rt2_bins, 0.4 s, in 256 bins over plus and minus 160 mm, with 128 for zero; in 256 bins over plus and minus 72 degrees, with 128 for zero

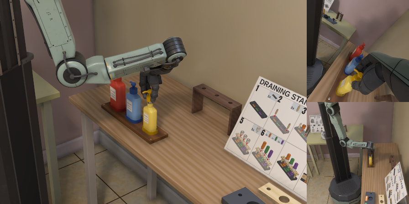R 314 306 172, -1 0 -100, -81 58 1, 19, tips 20 35 149, 30 73 151, 7 73 150, -13 52 67. Base. Camera 962 -1043 983, -37 79 -49, 90 43 2

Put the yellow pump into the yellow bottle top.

0 128 128 114 128 128 136 247 127 122 131 128 130 129 128 131 129 128 128 128 128 128 128
